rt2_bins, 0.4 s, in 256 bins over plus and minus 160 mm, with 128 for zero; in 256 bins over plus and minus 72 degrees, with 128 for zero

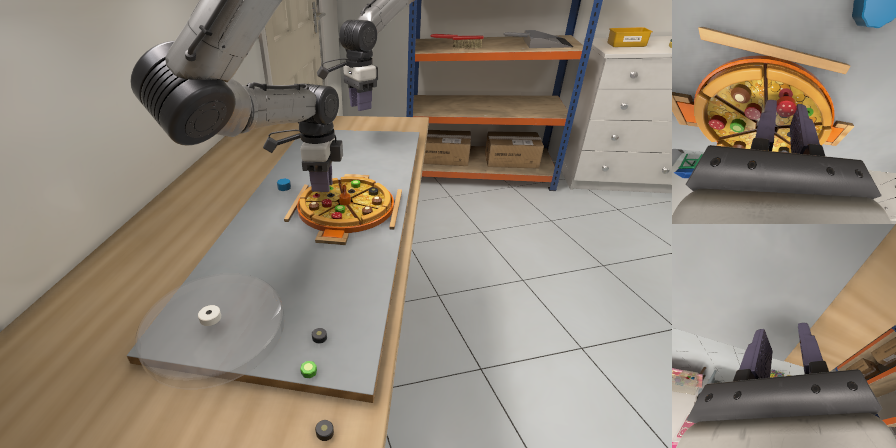R 208 -341 127, 0 0 -100, 64 -77 0, 35. L 213 16 65, 0 0 -100, 9 -100 0, 21. Base. Camera -70 800 495, 26 -80 -54, -96 -27 -6

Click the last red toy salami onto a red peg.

0 128 128 128 128 128 128 160 129 128 124 128 128 128 223 128 128 128
